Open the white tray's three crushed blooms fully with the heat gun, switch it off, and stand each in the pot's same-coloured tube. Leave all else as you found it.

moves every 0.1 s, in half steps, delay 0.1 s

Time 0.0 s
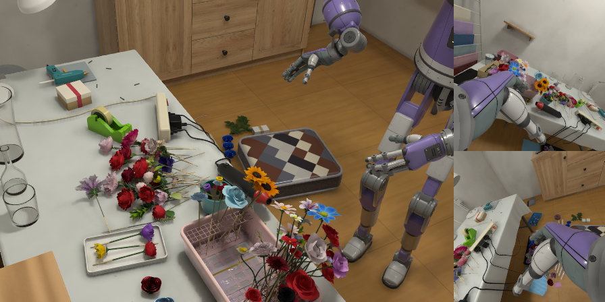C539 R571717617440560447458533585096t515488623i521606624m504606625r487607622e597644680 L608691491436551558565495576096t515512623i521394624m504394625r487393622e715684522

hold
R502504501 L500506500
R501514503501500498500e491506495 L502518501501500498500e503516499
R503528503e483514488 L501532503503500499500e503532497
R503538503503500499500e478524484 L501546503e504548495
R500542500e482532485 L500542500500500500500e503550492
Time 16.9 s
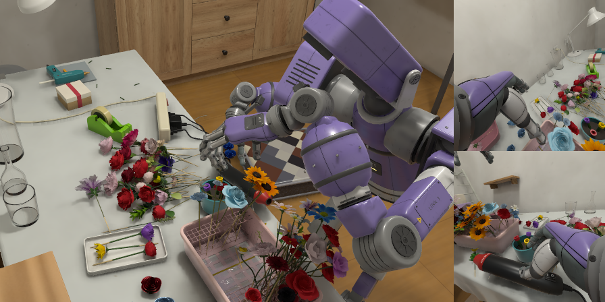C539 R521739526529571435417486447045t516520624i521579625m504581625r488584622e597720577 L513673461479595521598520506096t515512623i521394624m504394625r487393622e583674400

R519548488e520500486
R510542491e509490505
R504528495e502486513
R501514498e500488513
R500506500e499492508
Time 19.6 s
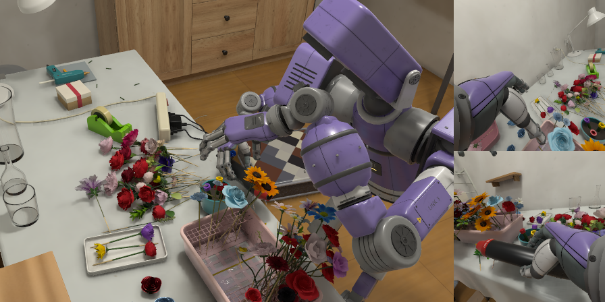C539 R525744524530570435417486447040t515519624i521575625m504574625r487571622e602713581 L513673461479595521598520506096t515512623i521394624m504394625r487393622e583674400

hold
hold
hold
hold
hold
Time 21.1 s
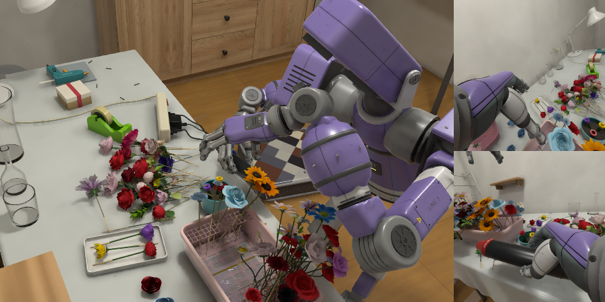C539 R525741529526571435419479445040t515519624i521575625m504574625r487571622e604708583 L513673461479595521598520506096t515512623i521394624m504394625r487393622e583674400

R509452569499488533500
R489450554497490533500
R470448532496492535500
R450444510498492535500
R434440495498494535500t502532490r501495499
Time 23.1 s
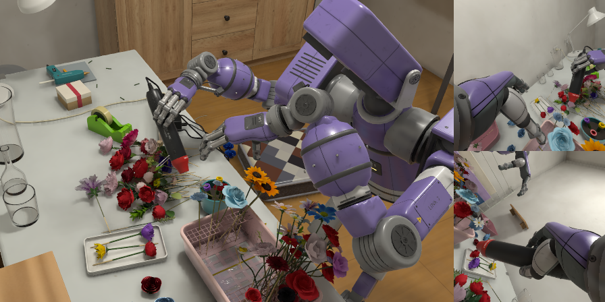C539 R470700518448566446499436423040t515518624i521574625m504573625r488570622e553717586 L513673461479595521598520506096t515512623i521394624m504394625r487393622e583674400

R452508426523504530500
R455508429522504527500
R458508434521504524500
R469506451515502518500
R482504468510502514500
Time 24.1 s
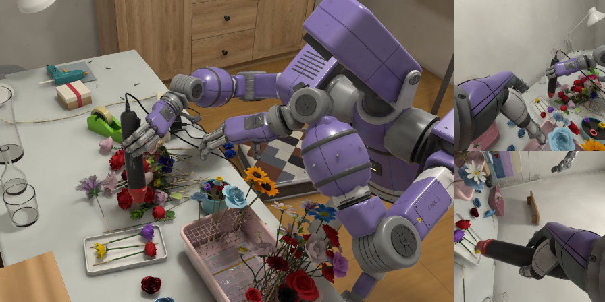C539 R454702495426558465511460409040t515518624i521574625m504573625r488570622e532708585 L513673461479595521598520506096t515512623i521394624m504394625r487393622e583675400

hold
hold
hold
hold
hold
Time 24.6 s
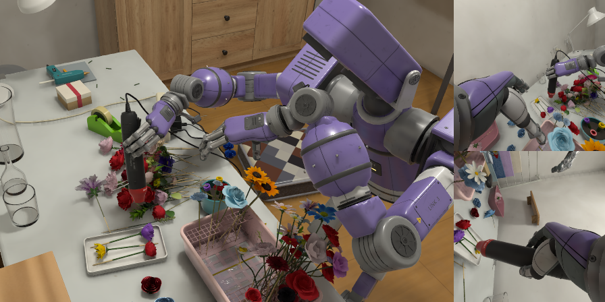C539 R454702495426558465511460409040t515518624i521574625m504573625r488570622e532708585 L513673461479595521598520506096t515512623i521394624m504394625r487393622e583675400

hold
hold
hold
hold
hold
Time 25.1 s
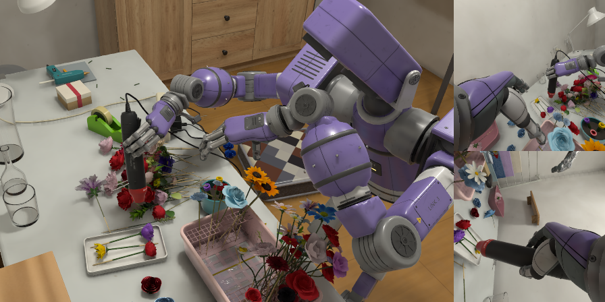C539 R454702495426558465511460409040t515518624i521574625m504573625r488570622e532708585 L513673461479595521598520506096t515512623i521394624m504394625r487393622e583675400

hold
hold
hold
hold
hold
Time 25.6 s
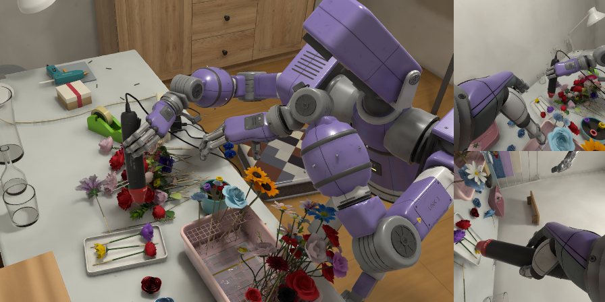C539 R454702495426558465511460409040t515518624i521574625m504573625r488570622e532708585 L513673461479595521598520506096t515512623i521394624m504394625r487393622e583675400

hold
hold
hold
hold
hold
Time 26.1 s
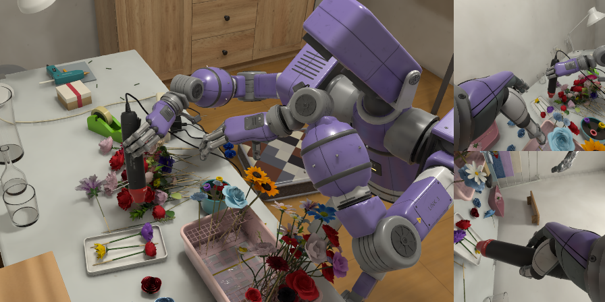C539 R454702495426558465511460409040t515518624i521574625m504573625r488570622e532708585 L513673461479595521598520506096t515512623i521394624m504394625r487393622e583675400

hold
hold
hold
hold
hold
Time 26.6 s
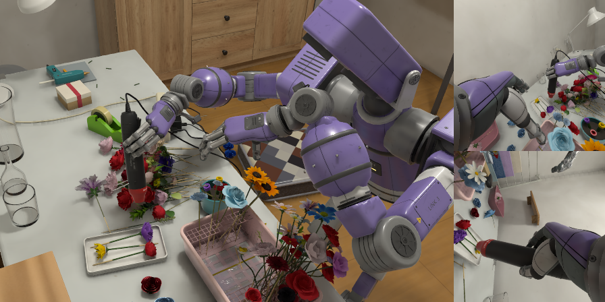C539 R454702495426558465511460409040t515518624i521574625m504573625r488570622e532708585 L513673461479595521598520506096t515512623i521394624m504394625r487393622e583675400

hold
hold
hold
hold
hold
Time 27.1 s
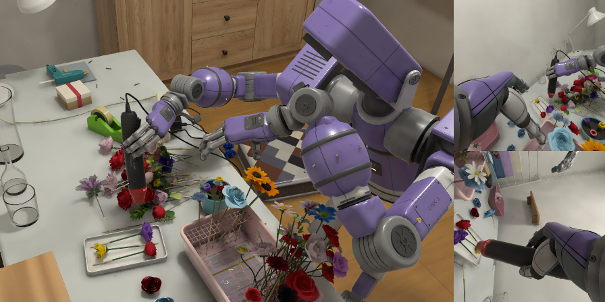C539 R454702495426558465511460409040t515518624i521574625m504573625r488570622e532708585 L513673461479595521598520506096t515512623i521394624m504394625r487393622e583675400

hold
hold
hold
hold
hold
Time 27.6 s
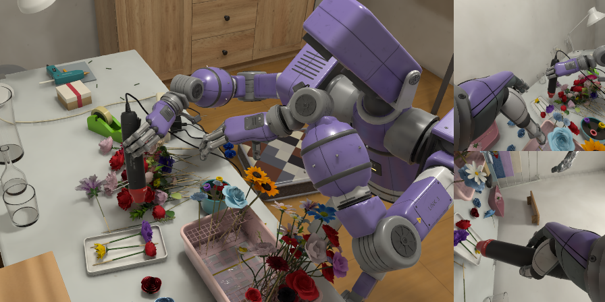C539 R454702495426558465511460409040t515518624i521574625m504573625r488570622e532708585 L513673461479595521598520506096t515512623i521394624m504394625r487393622e583675400

hold
hold
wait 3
Rt499532490m501492497
hold
hold
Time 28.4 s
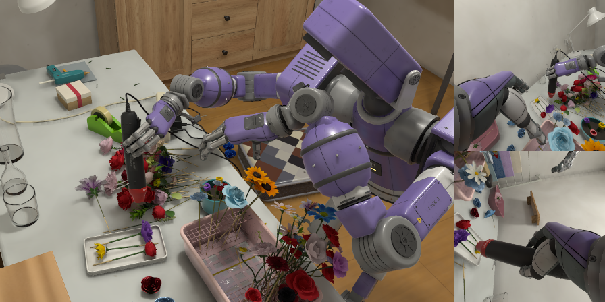C539 R454702495426558465511460409040t514518624i521574625m504573625r488570622e532708585 L513673461479595521598520506096t515512623i521394624m504394625r487393622e583675400

hold
hold
R505500487
R508500471t502533490m500492498
R515502452501498498500
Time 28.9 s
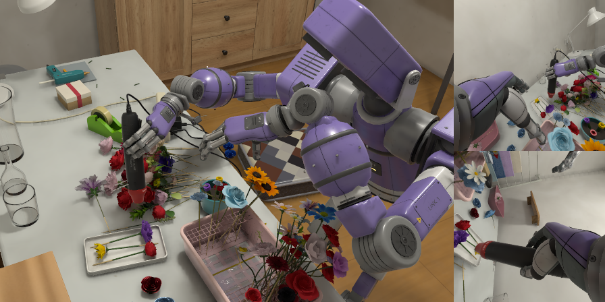C539 R455703493426558465511460409040t513518624i521573625m505573625r488570622e532708585 L513673461479595521598520506096t515512623i521394624m504394625r487393622e583675400

R518502443501498496500
R518500449
R513500462
R507500479
hold
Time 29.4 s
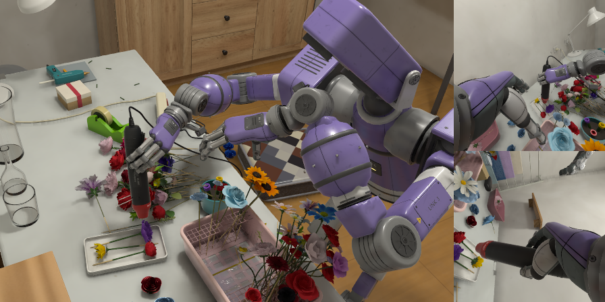C539 R458703481427559465511460409040t513518624i521574625m504573625r488570622e525707580 L513673461479595521598520506096t515512623i521394624m504394625r487393622e583675400

hold
hold
Rt503533490
R501498503501500498500
R499498502499498497500
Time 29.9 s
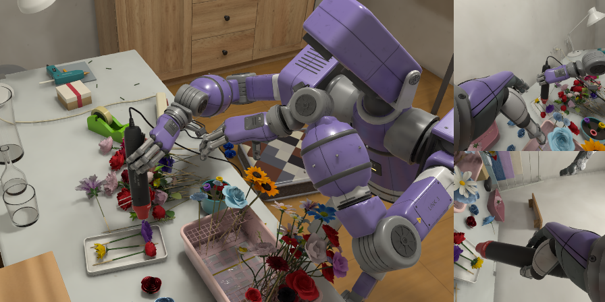C539 R458703481428559465511460409040t514518624i521574625m504573625r488570622e525707580 L513673461479595521598520506096t515512623i521394624m504394625r487393622e583675400

R500498500498498495500
R500500500496498494500
hold
hold
R500498500
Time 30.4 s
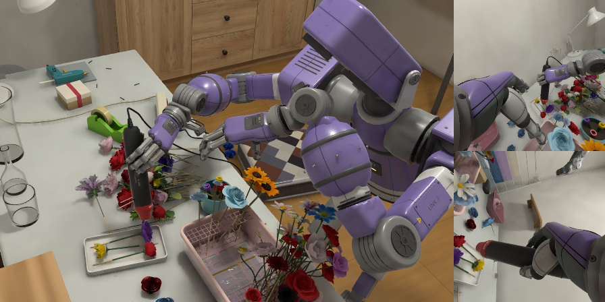C539 R458703481430561463511458410040t514518624i521574625m504573625r488570622e525706581 L513673461479595521598520506096t515512623i521394624m504394625r487393622e583675400

hold
hold
hold
hold
hold
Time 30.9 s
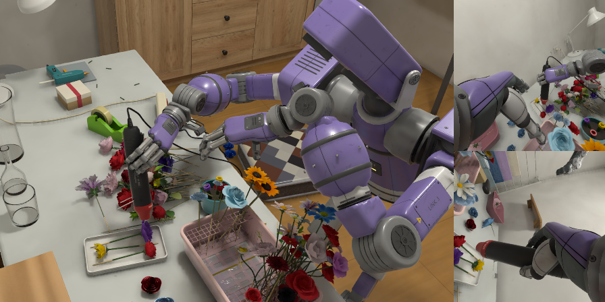C539 R458703481430561463511458410040t514518624i521574625m504573625r488570622e525706581 L513673461479595521598520506096t515512623i521394624m504394625r487393622e583675400

hold
Rt503533490r501495498
hold
hold
Ri498482496m500493499r500497499
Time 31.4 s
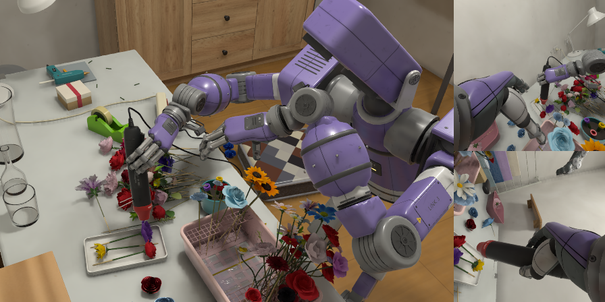C539 R458703481430561463511458410040t515518624i521574625m505573624r488569621e525706581 L513673461479595521598520506096t515512623i521394624m504394625r487393622e583675400

hold
hold
hold
hold
hold
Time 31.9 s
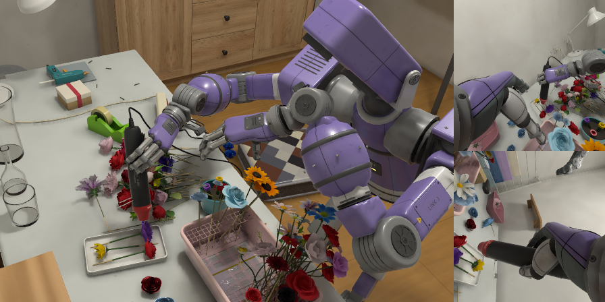C539 R458703481430561463511458410040t515519624i520574626m504573625r488569621e525706581 L513673461479595521598520506096t515512623i521394624m504394625r487393622e583675400

hold
hold
hold
hold
hold
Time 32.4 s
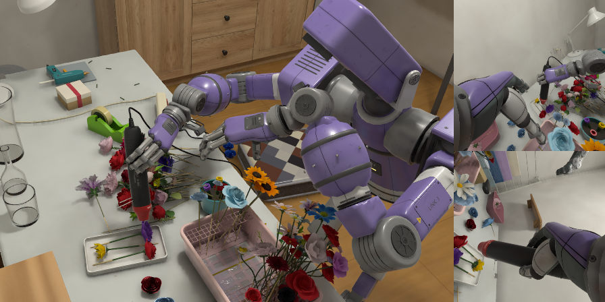C539 R458703481430561463511458410040t515519624i520574626m504573625r488569621e525706581 L513673461479595521598520506096t515512623i521394624m504394625r487393622e583675400

hold
hold
hold
hold
hold
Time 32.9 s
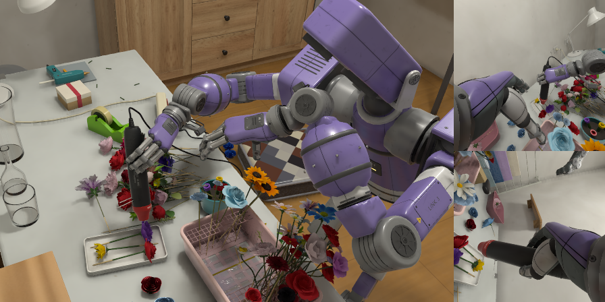C539 R458703481430561463511458410040t515519624i520574626m504573625r488569621e525706581 L513673461479595521598520506096t515512623i521394624m504394625r487393622e583675400

Rt501533490i500480495m500492498
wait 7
Rt500533490
hold
R499498502
R490500503498504499500
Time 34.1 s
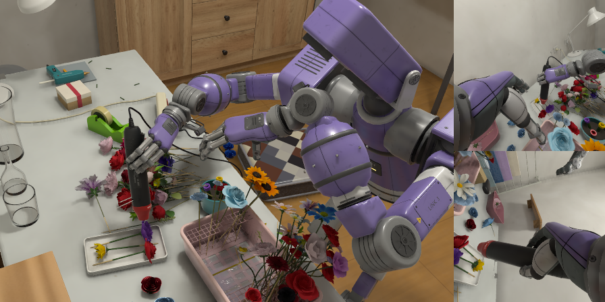C539 R458703481430561463511458410040t515519624i520574626m504573625r488570621e525706581 L513673461479595521598520506096t515512623i521394624m504394625r487393622e583675400

R477502505496508499500
R454504509494516498500
R434508513492526499500
R423508513490530499500
R426508512490528499500
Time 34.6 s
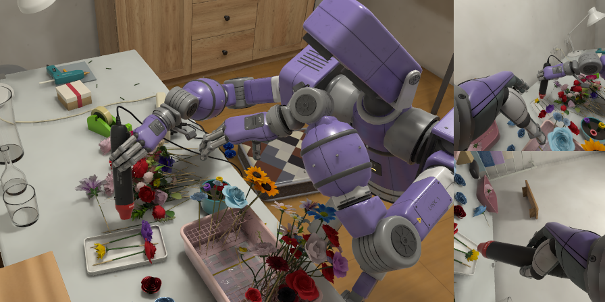C539 R447705484426560470497453412040t514519624i520574626m504573625r488570621e523709577 L513673461479595521598520506096t515512623i521394624m504394625r487393622e583675400

R441504511492522499500
R463502508494514500500
R482500504
R496500501500502500500
hold
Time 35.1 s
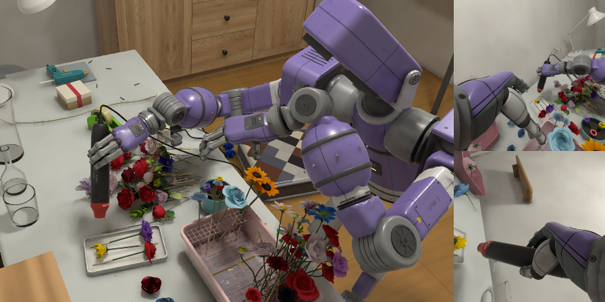C539 R435706486423560477485448416040t514519624i520574626m504573625r488570621e521715570 L513673461479595521598520506096t515512623i521394624m504394625r487393622e583675400

hold
hold
hold
hold
hold
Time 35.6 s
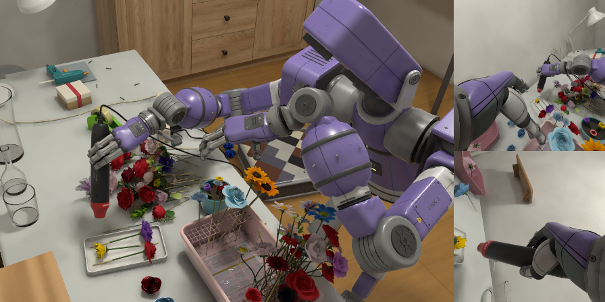C539 R435706486423560478485448416040t514519624i520574626m504573625r488570621e521715569 L513673461479595521598520506096t515512623i521394624m504394625r487393622e583675400

hold
hold
hold
hold
hold
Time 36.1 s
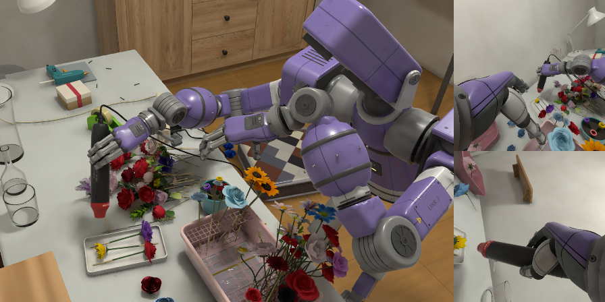C539 R435706486423560478485448416040t514519624i520574626m504573625r488570621e521715569 L513673461479595521598520506096t515512623i521394624m504394625r487393622e583675400

hold
hold
hold
hold
hold
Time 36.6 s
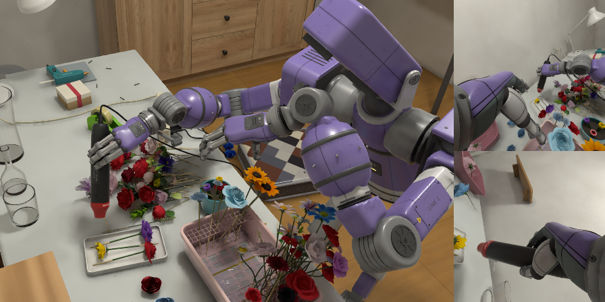C539 R435706486423560478485448416040t514519624i520574626m504573625r488570621e521715569 L513673461479595521598520506096t515512623i521394624m504394625r487393622e583675400

hold
hold
hold
hold
hold
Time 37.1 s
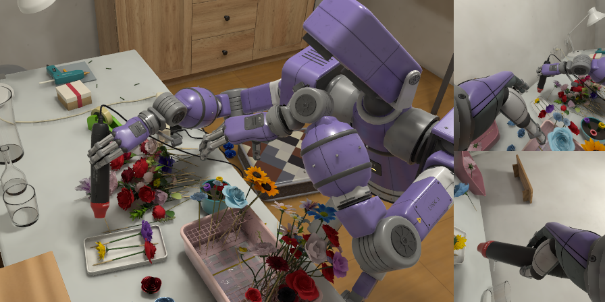C539 R435706486423560478485448416040t514519624i520574626m504573625r488570621e521715569 L513673461479595521598520506096t515512623i521394624m504394625r487393622e583675400

hold
hold
hold
hold
hold
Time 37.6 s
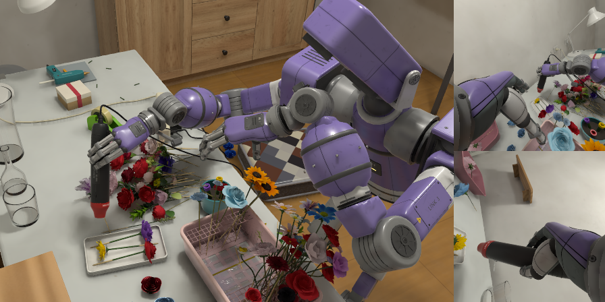C539 R435706486423560478485448416040t514519624i520574626m504573625r488570621e521715569 L513673461479595521598520506096t515512623i521394624m504394625r487393622e583675400

hold
hold
Rt500532490i500481495r500497500
hold
hold
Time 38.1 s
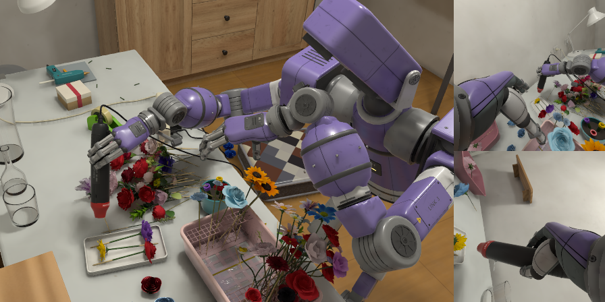C539 R435706486423559478485448416040t514519624i521574625m504574625r487570621e521715569 L513673461479595521598520506096t515512623i521394624m504394625r487393622e583675400

hold
hold
hold
hold
Rt502532490r501496499
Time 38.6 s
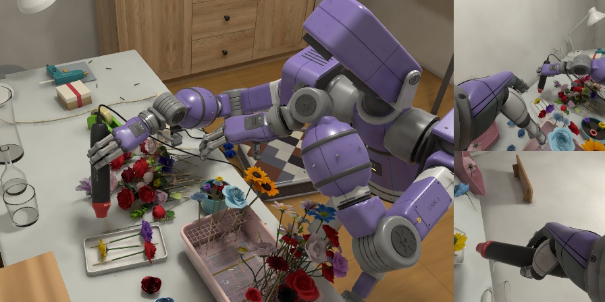C539 R435706486423559478485448416040t513518624i521574625m504574625r487570622e521715569 L513673461479595521598520506096t515512623i521394624m504394625r487393622e583675400

hold
hold
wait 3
Rt503533490r500496499
hold
hold
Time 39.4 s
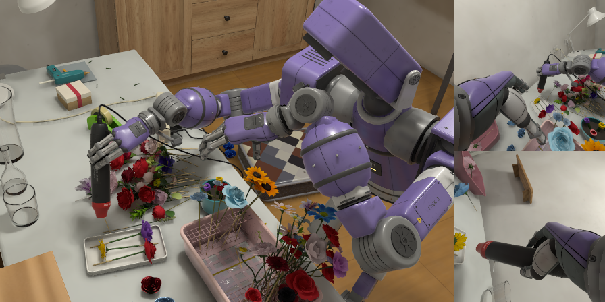C539 R435706486423560478485448416040t514518624i521574625m504573625r488570622e521715569 L513673461479595521598520506096t515512623i521394624m504394625r487393622e583675400

hold
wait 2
R501496503
R512490508498498499500e508502507
R526478518497494497500
R546464531496490494500
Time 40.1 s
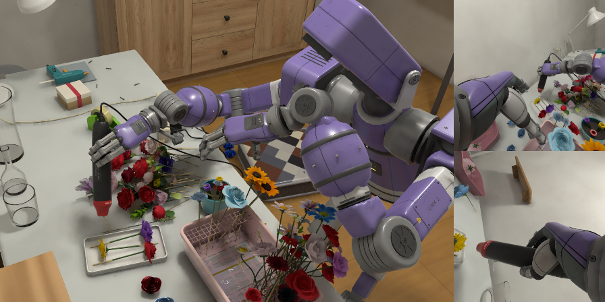C539 R437705487423560476485448416040t514518624i521574625m504573625r487570622e521715570 L513673461479595521598520506096t515512623i521394624m504394625r487393622e583675400

R563446544491486495500
R574440550490484492500
R575438550490484492500e549494536
R577438551490484492500e547506523
R579438554491482490500
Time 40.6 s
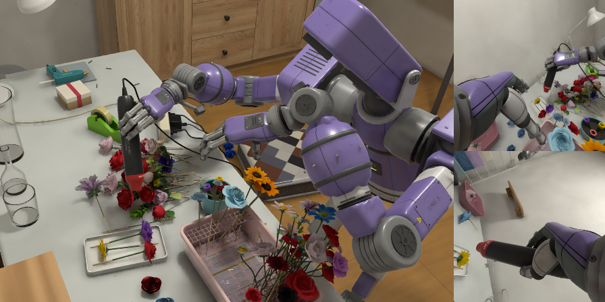C539 R455691498431562462493442419040t514518624i521574625m504573625r487570622e531711582 L513673461479595521598520506096t515512623i521394624m504394625r487393622e583675400

R579442554491484490500
R578446555489486490500
R580460556490490486500
R583472559490494480500
R586484563490498475500
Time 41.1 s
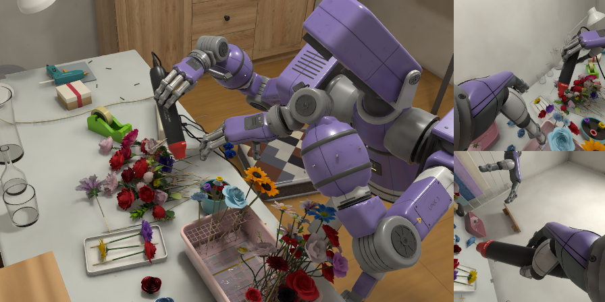C539 R476677513443564449496436424040t514518624i521574625m504573625r487570622e542714585 L513673461479595521598520506096t515512623i521394624m504394625r487393622e583675400

R587490565488502474500
R587492565489502473500
R587492565489502473500
R587492565489502473500
R585494564489502473500
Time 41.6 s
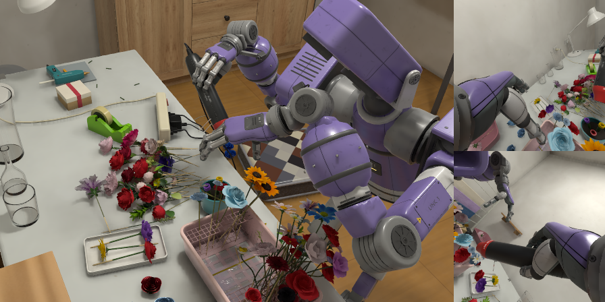C539 R500675529457570443480431431040t514518624i521574625m504573625r487570622e558720585 L513673461479595521598520506096t515512623i521394624m504394625r487393622e583675400

R583498564489502471500e569498503
R577508559492500469500t503533490
R565526551493500466500
R552546544494500462500
R544558537497500461500
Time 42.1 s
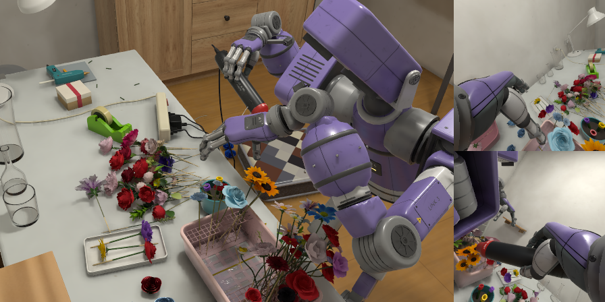C539 R520679544476575438460434436040t514518624i521574625m504573625r487570622e576720584 L513673461479595521598520506096t515512623i521394624m504394625r487393622e583675400

R541562534499498461500
R539564533499498461500
R534568529498500463500
R526578516499502466500
R515588501500502470500
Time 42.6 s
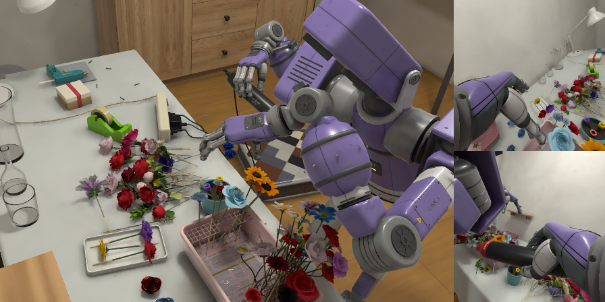C539 R532697553502577437440450437040t514518624i521574625m504573625r487570622e591721579 L513673461479595521598520506096t515512623i521394624m504394625r487393622e583675400

R502596488500502477500e545504469
R496602482501504479500e555488477
R494602476503504480500e542492479
R492600469501504479500e533490486
R485586454500506477500e526476505
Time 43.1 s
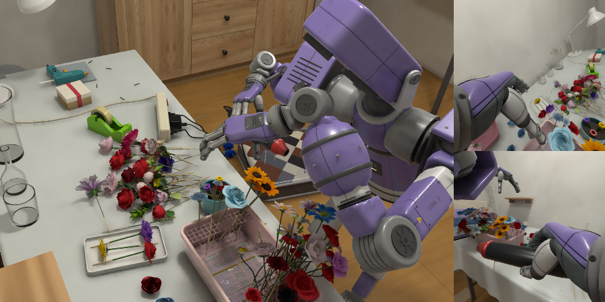C539 R532723548518575436429465439040t514518624i521574625m504573625r487570622e602722571 L513673461479595521598520506096t515512623i521394624m504394625r487393622e583674400

R477570439497508473500e516470521
R470550423495508473500t504533490e492492516
R469538415493508472500
R471532426494508475500
R479528446496506482500
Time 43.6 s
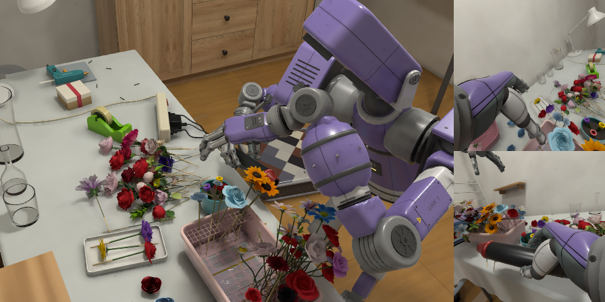C539 R527740529532566432419482444040t514518624i521574625m504573625r487570622e603720573 L513673461479595521598520506096t515512623i521394624m504394625r487393622e583675400

R487522470
R495514490499502497500
hold
R499500502500500500500
hold
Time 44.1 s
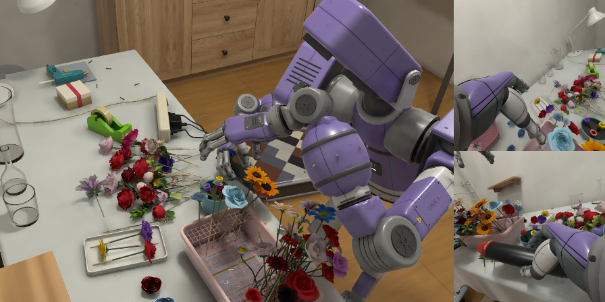C539 R525744523535562430417486447040t514518624i521574625m504573625r487570622e600723571 L513673461479595521598520506096t515512623i521394624m504394625r487393622e583675400

hold
hold
hold
hold
hold
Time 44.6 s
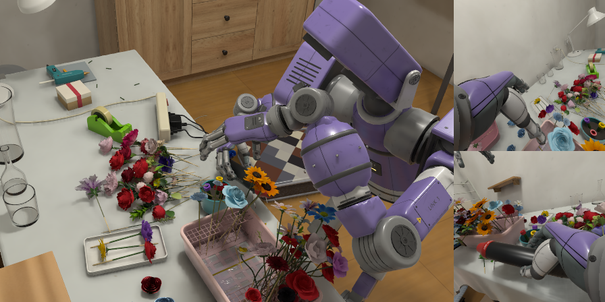C539 R524744524535563430417486446040t514518624i521574625m504573625r487570622e600723571 L513673461479595521598520506096t515512623i521394624m504394625r487393622e583675400

hold
hold
hold
Rt505533490r500496499
hold
